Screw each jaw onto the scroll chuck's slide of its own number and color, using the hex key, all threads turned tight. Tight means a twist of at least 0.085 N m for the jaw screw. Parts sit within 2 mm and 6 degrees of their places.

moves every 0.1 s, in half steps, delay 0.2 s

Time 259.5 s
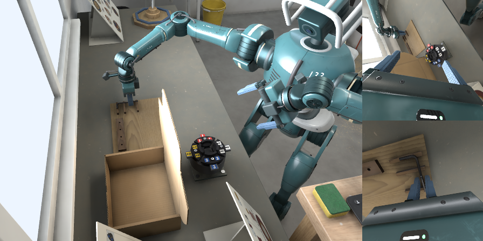C545 R445714489500600500479500598014e499646541 L550645409448571548552571452110e649618356

hold
R499498502
R499486502
R500470500
R503446499501498498500
R508424502501498498540
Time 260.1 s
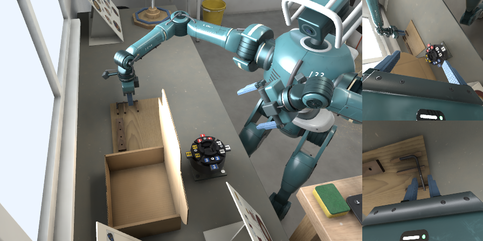C545 R445712489500600500479500598026e499646541 L550645409448571548552571452110e649618356

R520412504500500500540
R531410505500500500540
R538416505501500498540
R540430506501500498540
R531452505501500498540
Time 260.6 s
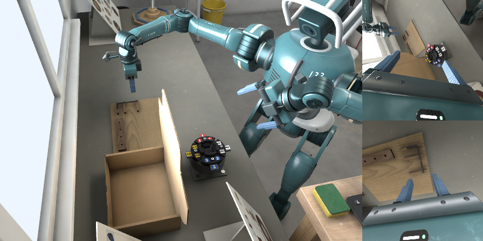C545 R449692490500600500479500598050e501644544 L550645409448571548552571452110e648618356

R519470503501500498540
R507486499500500500533
hold
hold
hold
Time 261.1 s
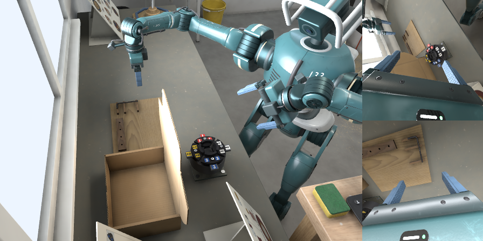C545 R456680491500600500479500598099e503644547 L550645409448571548552571452110e648618356

hold
hold
R500502500
hold
R500502500
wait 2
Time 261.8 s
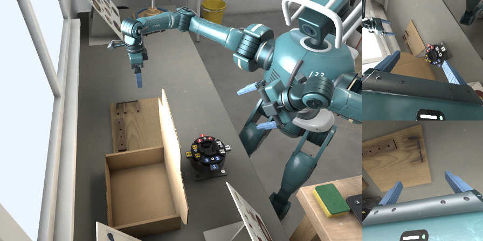C545 R456680491500600500479500598110e503644547 L550645409448571548552571452110e649618356

hold
hold
hold
hold
hold
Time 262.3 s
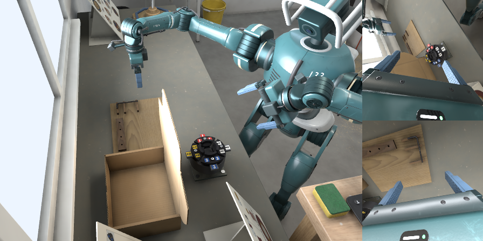C545 R456681491500600500479500598110e503644547 L550645409448571548552571452110e649618356

done
